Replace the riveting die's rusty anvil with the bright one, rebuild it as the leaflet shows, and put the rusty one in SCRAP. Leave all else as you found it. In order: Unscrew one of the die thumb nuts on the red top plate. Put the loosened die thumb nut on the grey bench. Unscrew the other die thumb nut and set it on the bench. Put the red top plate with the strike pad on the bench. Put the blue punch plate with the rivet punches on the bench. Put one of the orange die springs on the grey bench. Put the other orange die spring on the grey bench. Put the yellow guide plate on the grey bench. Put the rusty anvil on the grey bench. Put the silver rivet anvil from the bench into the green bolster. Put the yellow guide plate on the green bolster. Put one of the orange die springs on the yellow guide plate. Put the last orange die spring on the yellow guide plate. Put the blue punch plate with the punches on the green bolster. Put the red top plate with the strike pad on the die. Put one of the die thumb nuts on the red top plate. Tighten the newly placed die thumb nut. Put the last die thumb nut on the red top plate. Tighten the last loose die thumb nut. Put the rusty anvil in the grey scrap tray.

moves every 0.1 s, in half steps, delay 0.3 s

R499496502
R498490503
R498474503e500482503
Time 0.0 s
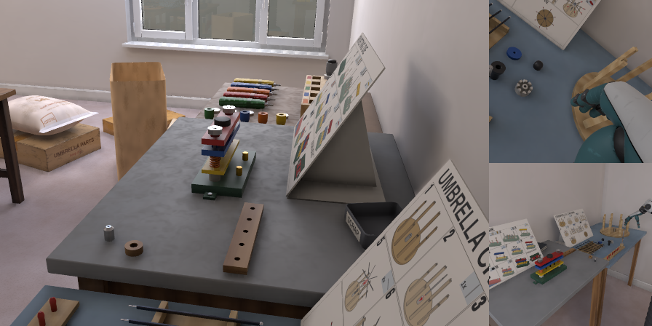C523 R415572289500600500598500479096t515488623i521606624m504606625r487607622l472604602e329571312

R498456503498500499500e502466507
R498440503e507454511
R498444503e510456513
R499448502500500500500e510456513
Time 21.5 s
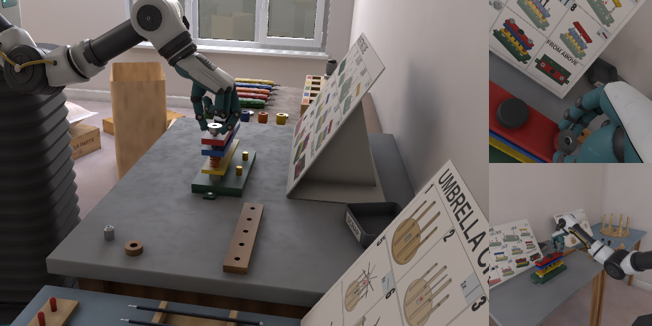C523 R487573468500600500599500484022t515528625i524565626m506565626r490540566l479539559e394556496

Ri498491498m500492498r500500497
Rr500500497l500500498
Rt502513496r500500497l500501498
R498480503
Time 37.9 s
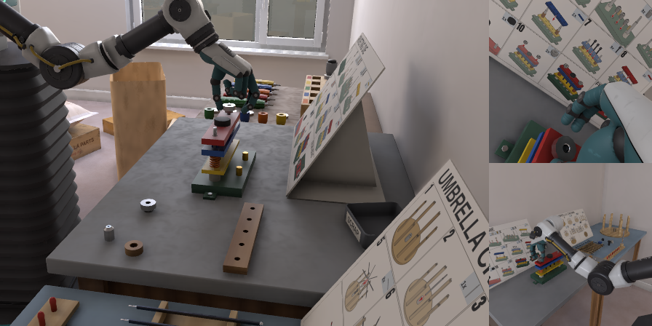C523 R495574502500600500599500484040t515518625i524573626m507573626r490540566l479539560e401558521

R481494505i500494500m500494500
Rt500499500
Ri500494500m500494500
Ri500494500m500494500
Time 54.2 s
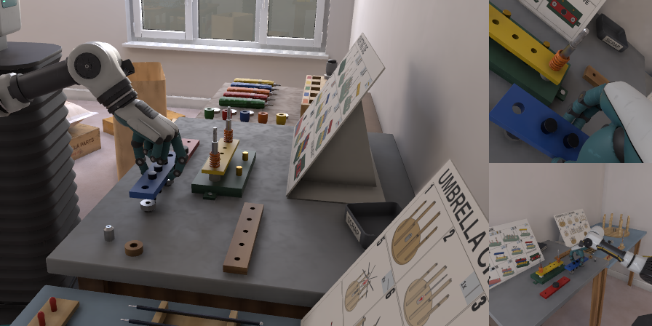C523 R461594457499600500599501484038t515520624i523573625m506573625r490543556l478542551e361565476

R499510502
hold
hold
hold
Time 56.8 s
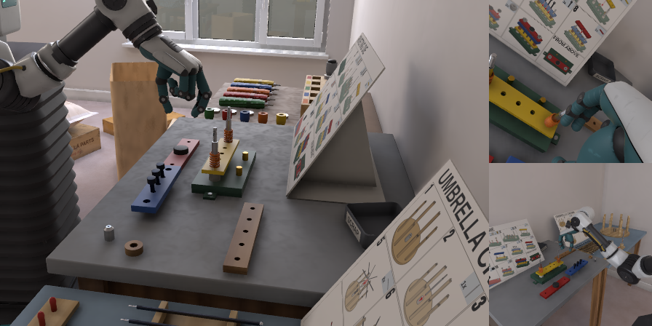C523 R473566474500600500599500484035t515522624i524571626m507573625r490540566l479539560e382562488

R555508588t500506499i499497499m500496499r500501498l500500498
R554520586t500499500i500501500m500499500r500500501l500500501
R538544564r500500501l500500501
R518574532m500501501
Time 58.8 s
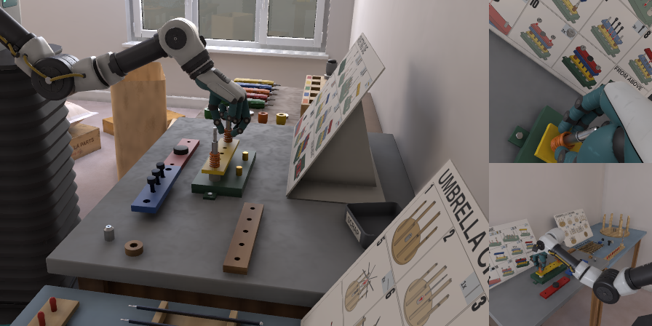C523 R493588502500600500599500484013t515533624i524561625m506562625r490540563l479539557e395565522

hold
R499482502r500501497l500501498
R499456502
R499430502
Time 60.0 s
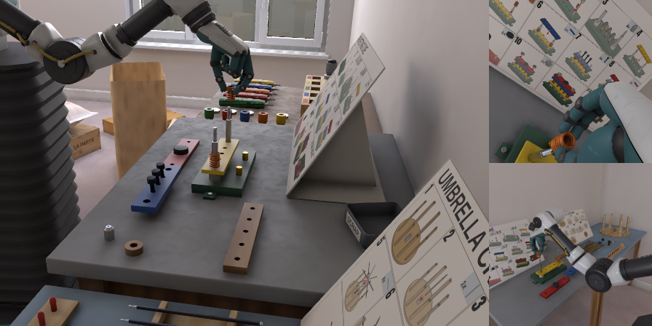C523 R494563505500600500599500484013t515532624i523561625m506561625r490542556l478542551e403556522

R521584550
R510602526
R503608512
R499602507
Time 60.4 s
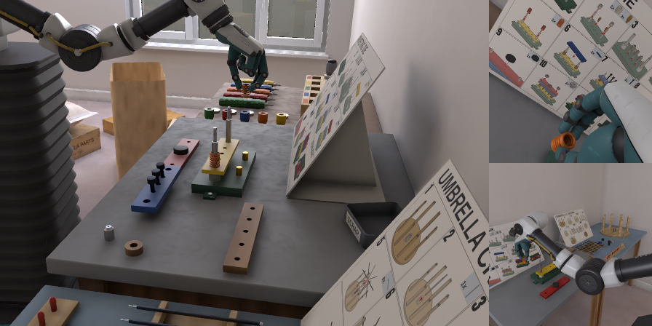C523 R502569521499600500599501484013t514532624i523560625m506561625r490542556l478542551e407551534

R499586504
R499562502
R497540500
R497518500
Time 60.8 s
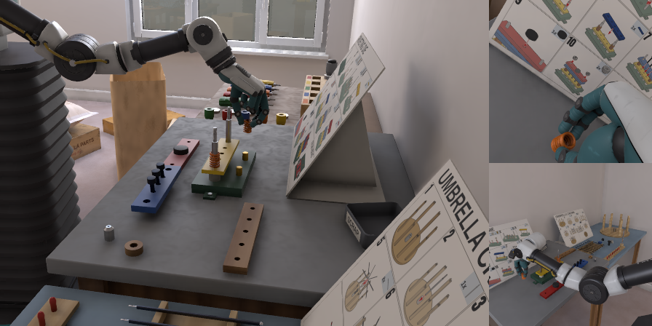C523 R504589523499600500599501484013t514532624i523560625m506561625r490542556l478542551e402557536

hold
hold
hold
Rt500504499i500498500m500498500
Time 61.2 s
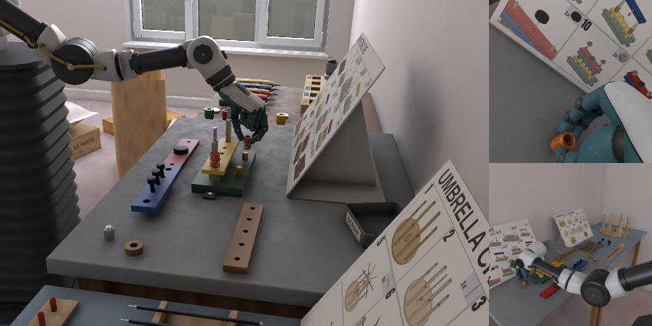C523 R504599523500600500599500484013t514532624i523560625m506561625r490542556l478542551e401559536

Rt500499500i500499500m500499500
Rt500498500i500502500m500502500
Rt500496500i500504500m500504500
Rt500493500i500509500m500508500r500499502l500499501
Rr501497503l501498505
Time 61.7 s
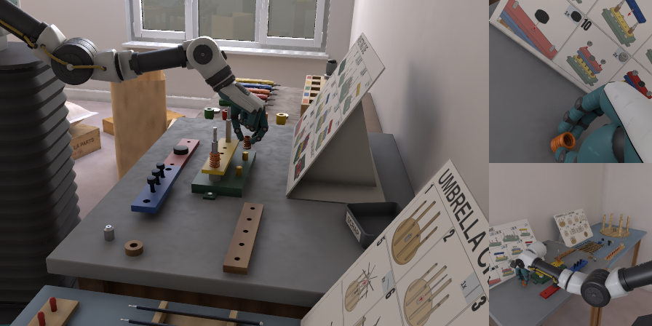C523 R504599523500600500599500484015t514532624i524561625m506562625r490542556l478542551e401559536

Rr500499506l501498505
Rr500499504l501498504
R498482503t501499500l500500504
R498454503r500500502
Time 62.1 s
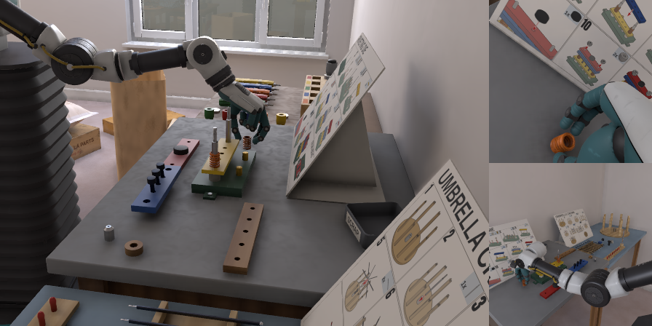C523 R504599523500600500599500484029t514525624i523568625m506569625r490541558l478540553e401559536

R498426499r500500502l500500502
R498408493r500500502l500500501
R492398481r500500502
R486404466r500500502
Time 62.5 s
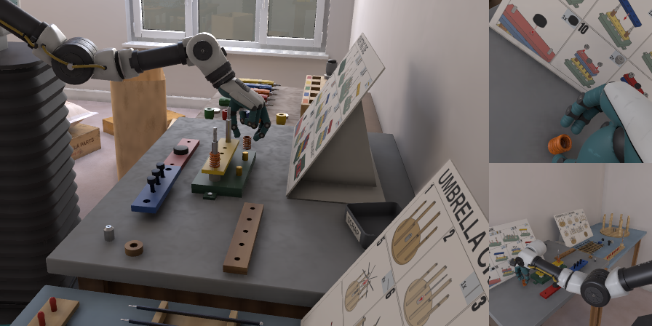C523 R504596524500600500599500484031t515523624i523570625m506570625r490540563l478539558e401559536

R483416448
R479432430
R474450418
R470466409
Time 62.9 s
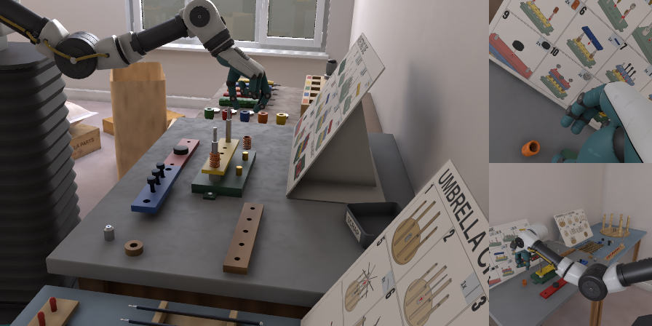C523 R502577519500600500599500484032t515523624i523570625m506570625r490540565l478539559e404555534

R468480405
R469490404
R469496404
R470502407
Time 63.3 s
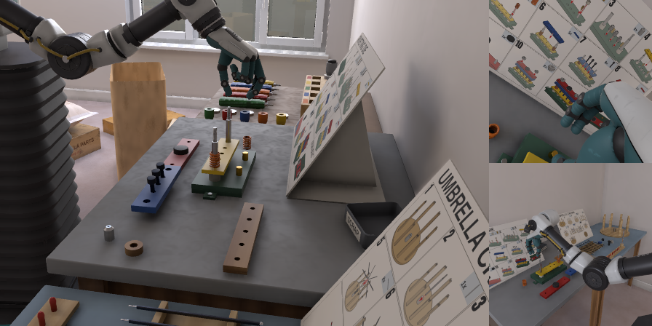C523 R498567505500600500599500484032t515523624i523570625m506570625r490540566l478539559e405554522

R470508409
R472518411
R475544432
R488574467
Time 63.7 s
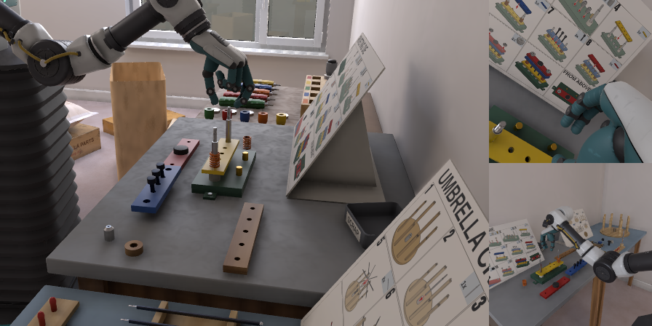C523 R491566482500600500599500484032t515523624i523570625m506570625r490540566l478539559e400554506

R495588496
R499578504
R498550503
hold
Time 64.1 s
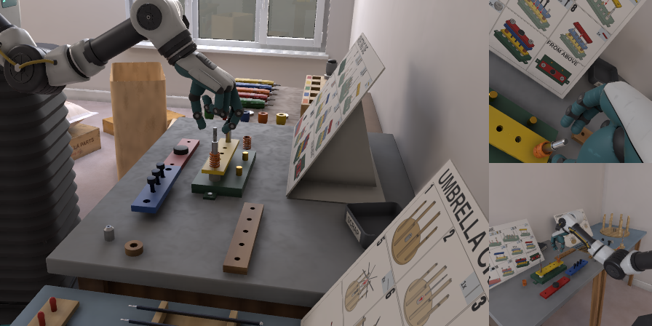C523 R487575468500600500599501484032t515523624i523570625m506570625r490540566l478539559e394557496

R498502503
hold
Rt500511500i500489500m501488500
hold
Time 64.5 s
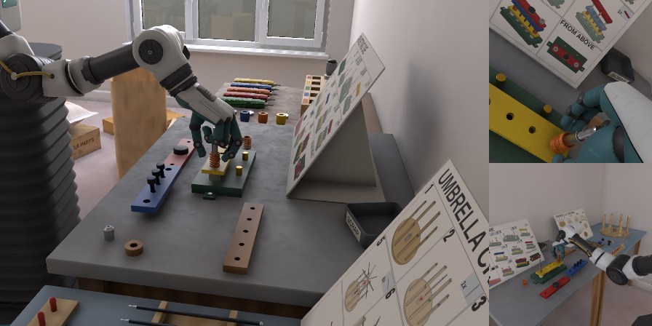C523 R487588468499600500599501484032t515523624i523570625m506570625r490540566l478539559e391561497

Rt500503500i500497500m500498500
Rt500504498i500499499m499499498r500501499
Rt501508498i499498499m499497498r500500497l501500497
Rt501510498i499495499m500494499
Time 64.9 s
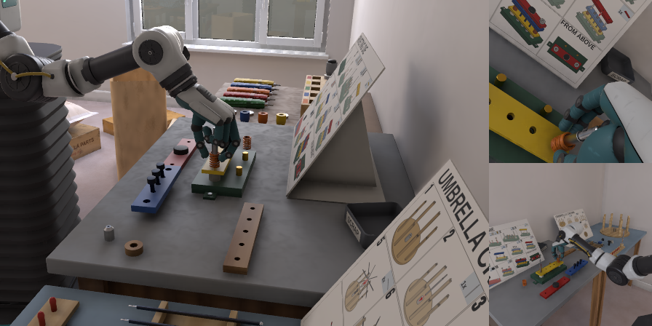C523 R487588468500600500599500484016t515531624i524562626m507562626r490540566l478539559e391561497

Rt500508498m500495499r500500497
Rm500495498r500500497l501501498
Rt500508498m500495498r500500497l501501498
Rr500500497l500500498
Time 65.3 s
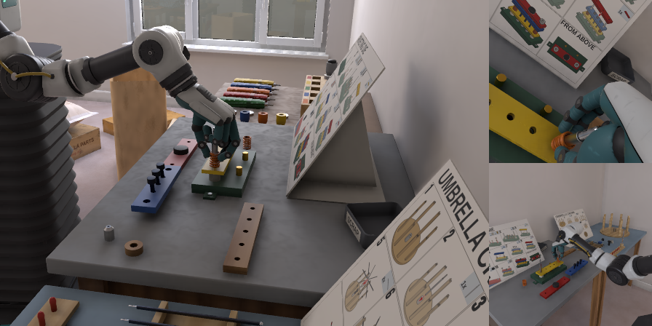C523 R487588468500600500599500484014t516533624i523561625m506562625r490540563l479539557e391561497

Rr500501497l500500498
R497480500
R497456500r500501498l500501498
R499430502
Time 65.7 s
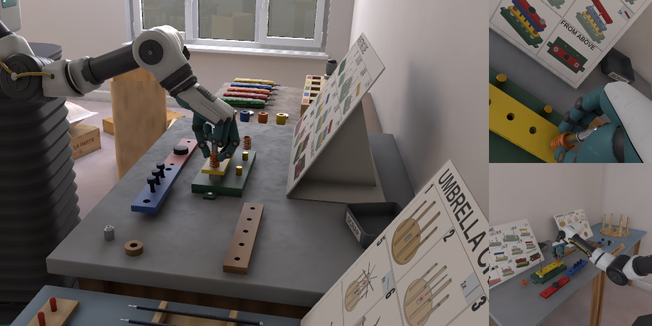C523 R487588468500600500599500484013t516533624i523561625m506562625r490540560l479540554e391561497

R498420503
R499414502r499501499l500501499
R497416500
R494426482
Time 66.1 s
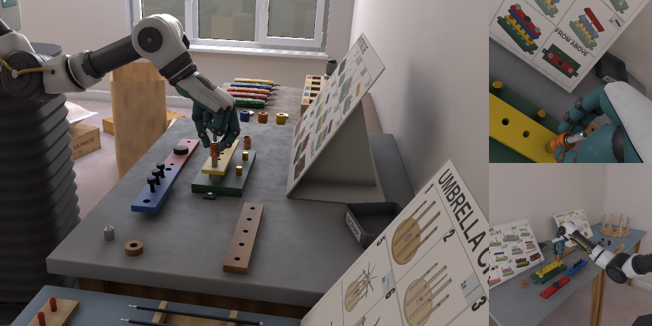C523 R487582468500600500599500484013t516533624i523561625m506562625r490541558l479540552e392559497

R488446447t499508498r500502499
R486482425
R485522419
R487560439
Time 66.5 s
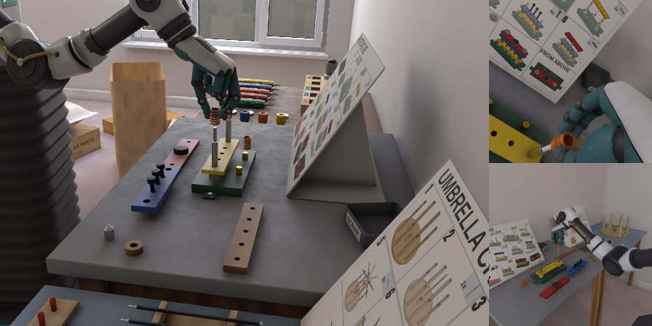C523 R487564467500600500599500484013t516533624i523561625m506562625r490542556l478542551e397552495

R492586463
R494598482
R495602493
R496592499
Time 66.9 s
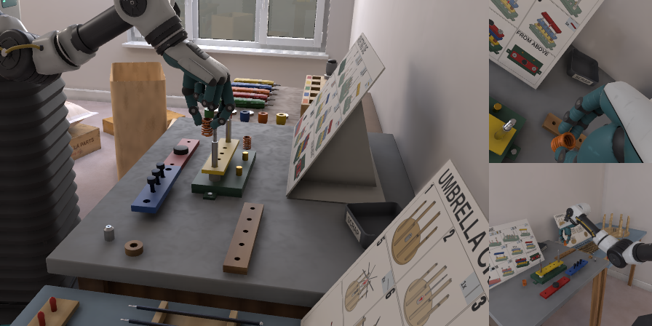C523 R484568451499600500599501484013t515532624i523560625m506562625r490543556l478542551e394548487

R496584502
R498562503
R498540503
R499518502
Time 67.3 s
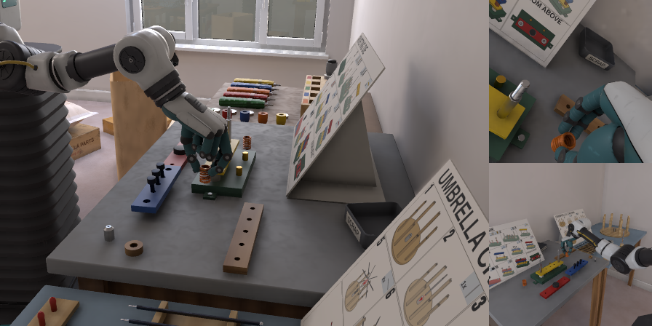C523 R484589448499600500599501484013t515532624i523560625m506562625r490543556l478542551e390554487

hold
hold
hold
Rt500507498i500498499m500496498
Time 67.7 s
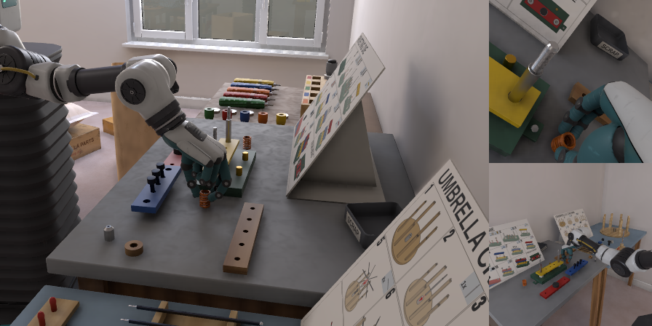C523 R484599448499600500599501484013t515532624i523560625m506562625r490543556l478542551e390556489

Rt500502500i500499500m500499500
Rt500499500i500501500m500501500
Rt500497500i500503500m500503500
Rt500495500i500505500m500505500
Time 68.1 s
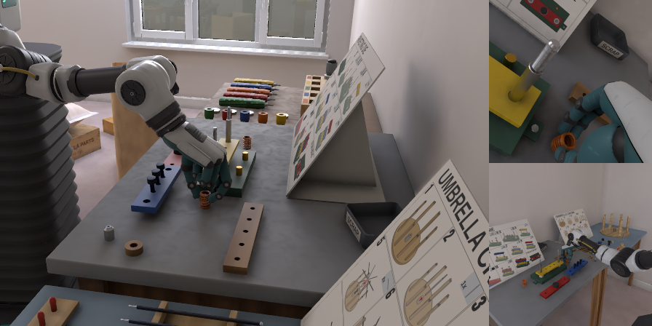C523 R484600448500600500599500484014t515532624i523560625m506562625r490543556l478542551e390556489

Rt500492500i500508500m500508500r500498504l500498504
Rt500494500m500505500r500499503l500499503
Ri500504500r500498506l501498506
Rr500499504
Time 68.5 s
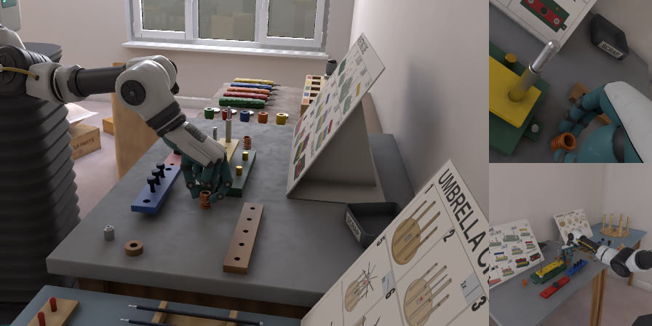C523 R484600448500600500599500484020t515529624i523563625m506565625r490543556l478542551e390556489

Rr500500504l501499504
R498490503r500500502
R498468503r500500502
R498440503l500500501
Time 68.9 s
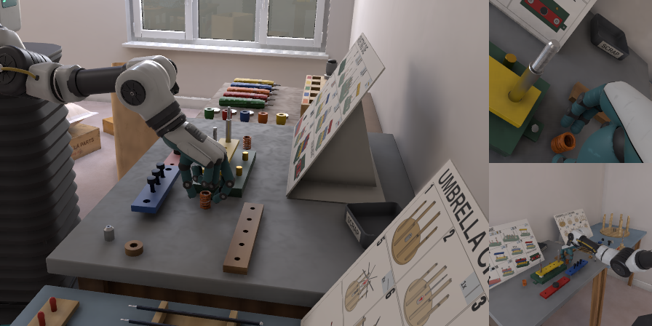C523 R484600448500600500599500484031t515523624i523570625m506570625r490541562l479539557e390556489

R498410506r500499501
R498396512t500494500i500506500m500506500r500499501
R503392525t500490500i500510500m500510500
R505400542r500500501
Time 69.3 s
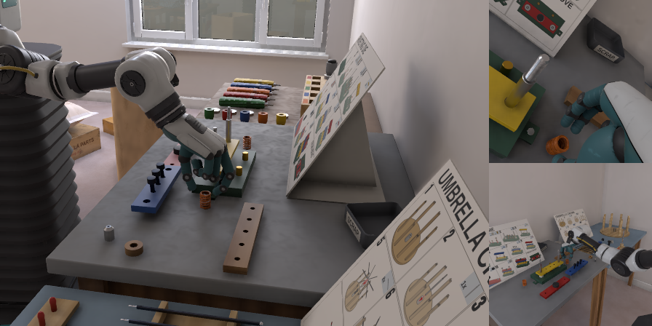C523 R484594448500600500599500484032t515523624i523570625m506570625r490541565l479539559e390555488

R508418567
R513440587
R514468604
R515490607
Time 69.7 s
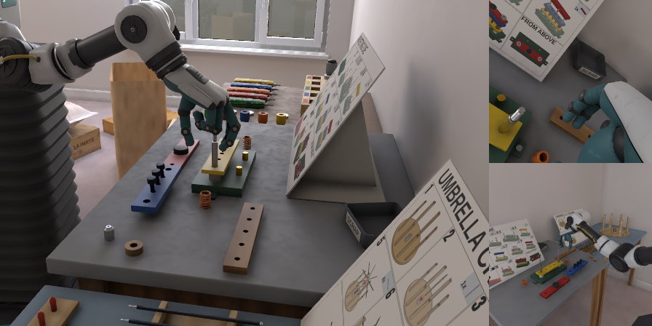C523 R485573453500600500599500484049t514515624i523579625m506579626r490540566l479539560e393551488

R514512604
R513530592
R507560559
R500584523
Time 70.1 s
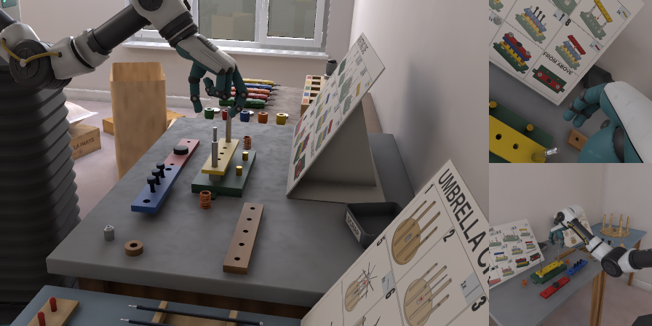C523 R488566473500600500599500484051t514513624i523580625m506580625r490540566l479539560e397554499

R497592500
R498586499
R498568503
R496552505
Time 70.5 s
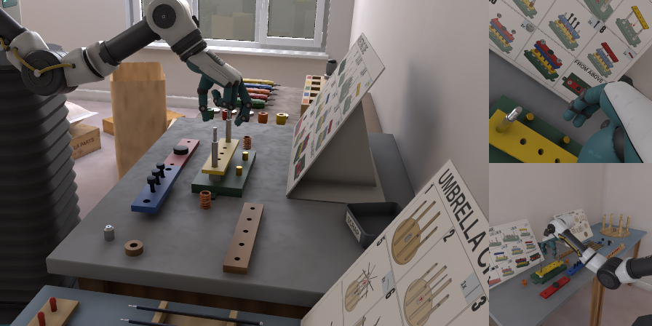C523 R490578485499600500599501484051t514513624i523580625m506580625r490540566l479539560e396561508

R498524503
hold
hold
Rt501507500i500494500m500494500
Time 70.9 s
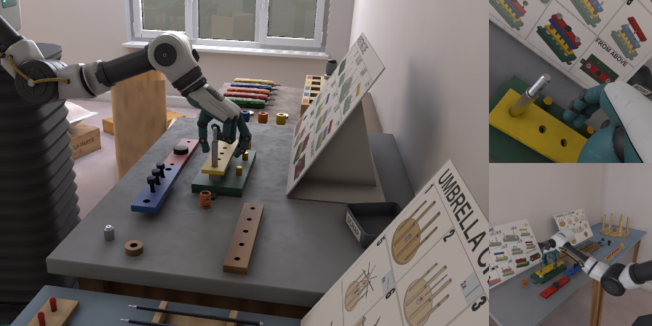C523 R490593485500600500599501484051t514513624i523580625m506580625r490540566l479539560e392565509

Rt501513500i500488500m500488500
Rt500508500i500492500m500492500
Rt500507499i500498500m500498499r500500499l500500499
Rt501520495i499494498m500493496r500500497l500500498
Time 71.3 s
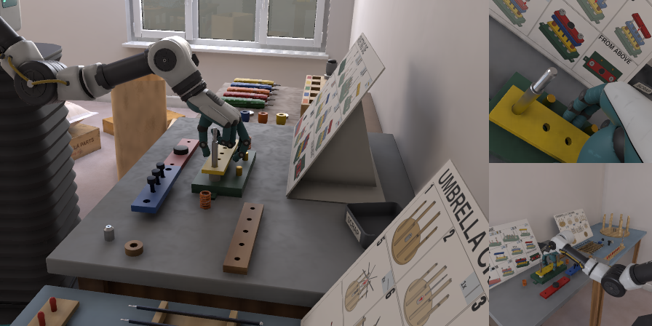C523 R490595485500600500599500484044t515517624i523576625m506577626r490540566l479539560e392566510

Rt503531491i499487497m499488495l501500497
Rm499487495r500500497l501501497
Rt503531490i498483496m499484495r500500497
Rr500500497l501501498
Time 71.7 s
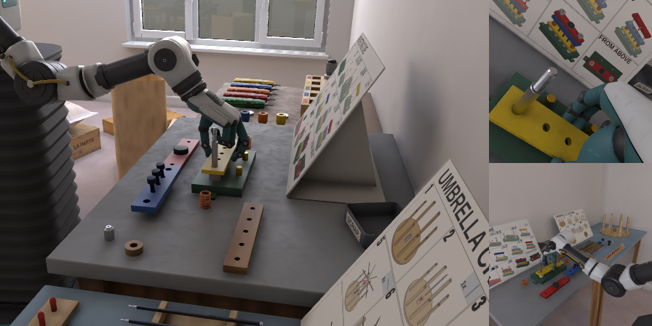C523 R490595485499600500599501484039t515521624i524575625m507575625r490540564l478539558e392566509

Rr500500497l500500498
hold
Rr500501497l500500498
hold
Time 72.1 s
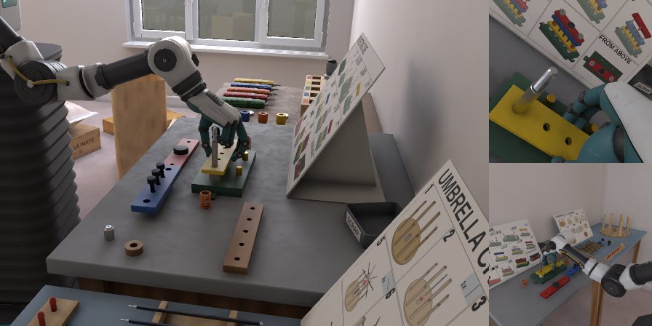C523 R490595485500600500599500484038t515521624i523574625m506574625r490540561l479540555e392566509

hold
R500494500r499501498l500501499
hold
hold
Rt502531490r500502499l500501499
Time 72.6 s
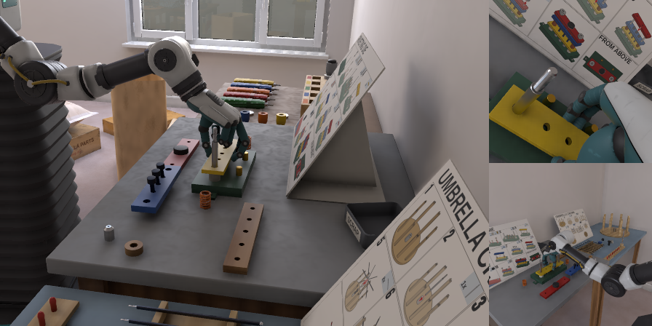C523 R490595485500600500599500484038t515521624i523574625m506574625r490541558l479540553e392566509

hold
R497490500
R497482500
R499468502
R499450502
R499436502
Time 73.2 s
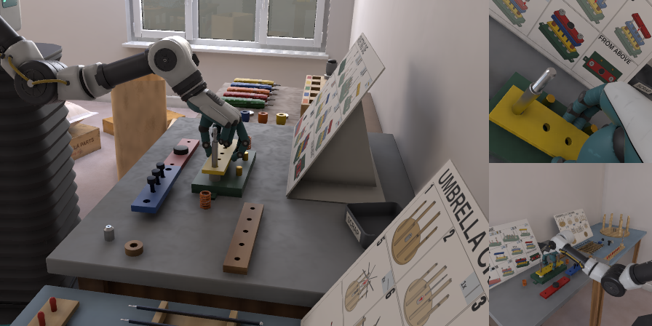C523 R490594485499600500599501484038t515521624i523574625m506574625r490543556l478542551e392566509

R499426502
R499424502
R499426502
R499428502
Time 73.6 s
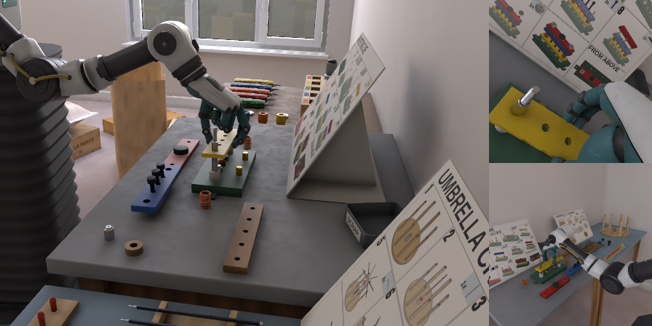C523 R490587485500600500599500484038t515521624i523574625m506574625r490543556l478542551e393564509

R497430500
R484436513
R461448536
R437464557
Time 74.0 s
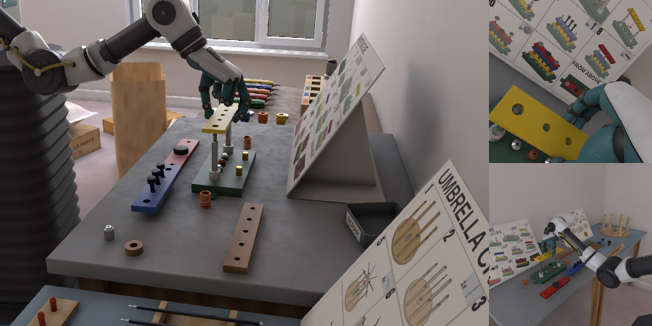C523 R490573485500600500599500484038t515521624i523574625m506574625r490543556l478542551e397559508

R424480567
R424504570
R429532563
R443560552
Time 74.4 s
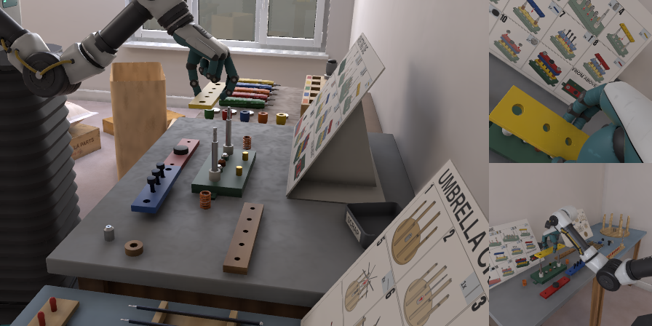C523 R483563491500600500599500484038t515521624i523574625m506574625r490543556l478542551e396561510

R457582538
R474594523
R484598513
R491588508
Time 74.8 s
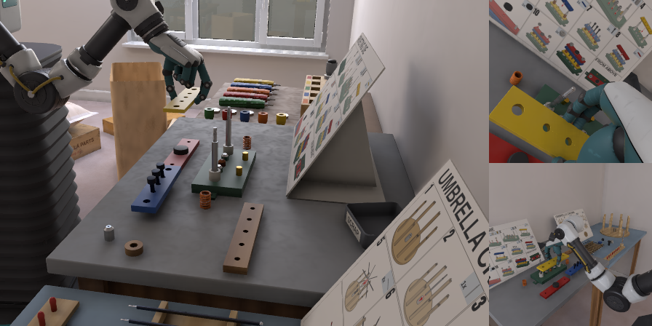C523 R468572505500600500599500484038t515521624i523574625m506574625r490543556l478542551e386573518

R496566505
R498544503
R498524503
R499510502
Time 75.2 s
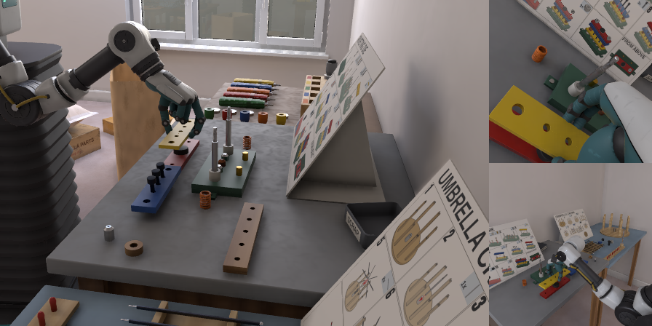C523 R466592507500600500599501484038t515521624i523574625m506574625r490543556l478542551e374581522

R499500502
hold
hold
R498496503t502524493i499488497m500489497
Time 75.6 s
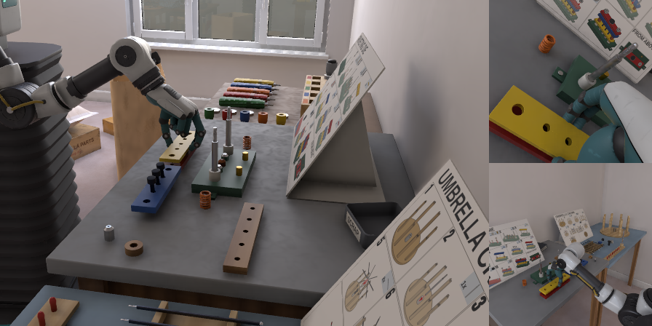C523 R466598507500600500599500484038t515521624i523574625m506574625r490543556l478542551e371583522

Rt501508498i500496499m500496499
Rt500499500i500501500m500501500
Rt500497500i500503500m500503500
Rt500496500i500505500m500505500
Rt500492500i500507500m500507500r500498504l500498504
Rt500494500i500503500m500503500r500499503l500499503
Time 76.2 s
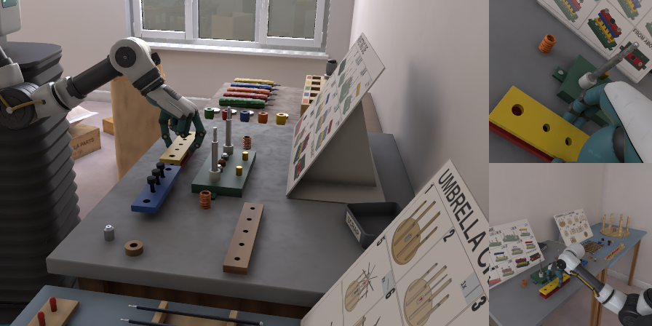C523 R466598507500600500599500484040t515520624i523575625m506575625r490543556l478542551e371583522

Rt501497500r500498506l501498505
R499492502t501500500r500499504l501500503
R499470502m500499500r500500504l500500503
R500444500t500501500r500500502l500500502
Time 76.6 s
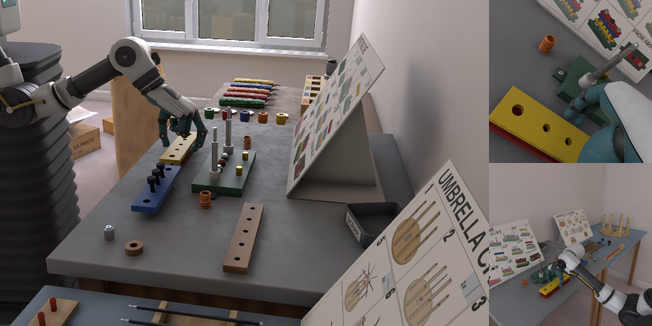C523 R466598507500600500599500484054t514512624i523581625m506582625r490542559l478540554e371583522

R501418498r500500502
R504406495t500505500i501495500m500495500r500499503l501499502
R512402489
R521408481t500505500i500495500m500495500
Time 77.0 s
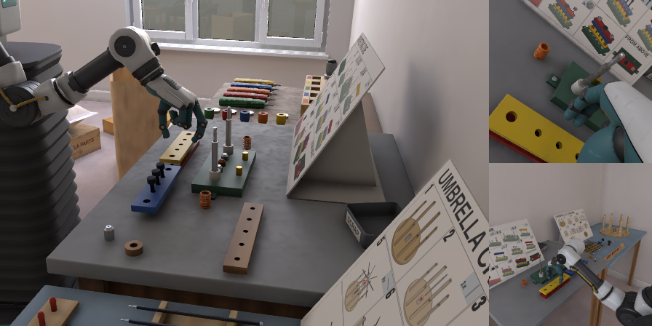C523 R466591507500600500599500484053t515513624i523581625m506581625r490541564l478540558e373582522

R536424467i500499500m500498500
R551440456t501512498i499494499m500494498r500500498l500501498
R561464446t500504499i500498500m500498499r500500499l500501500
R566484440t500511498i499494499m500495499r500500498l500500498
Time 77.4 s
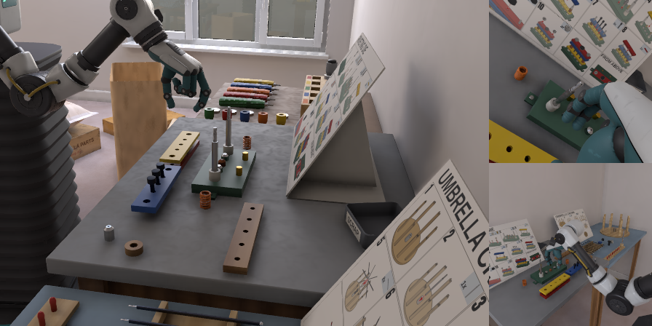C523 R470572503500600500599500484042t515518624i524576625m506575625r490540566l479539559e384575519

R566496440t499494501i500502501m500503501r500500501l500500501
R560502448
R536512467
R512520489
